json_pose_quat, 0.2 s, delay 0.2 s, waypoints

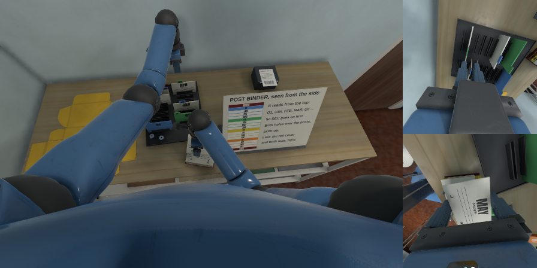R 380 16 98, 1 3 -100, 100 -7 1, 89. L 708 111 214, 4 -3 -100, -98 -19 -3, 16. Base. Head 0 66. Camera 90 0 855, 41 0 -91, 0 -100 0
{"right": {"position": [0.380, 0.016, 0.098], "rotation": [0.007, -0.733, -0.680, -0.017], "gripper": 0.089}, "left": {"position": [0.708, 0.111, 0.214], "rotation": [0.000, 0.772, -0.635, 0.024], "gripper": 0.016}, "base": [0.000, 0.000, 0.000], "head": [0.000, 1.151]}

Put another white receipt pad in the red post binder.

{"right": {"position": [0.381, 0.015, 0.097], "rotation": [0.000, -0.762, -0.648, 0.001], "gripper": 0.079}, "left": {"position": [0.721, 0.112, 0.213], "rotation": [-0.017, 0.756, -0.654, 0.021]}, "head": [-0.001, 1.148]}
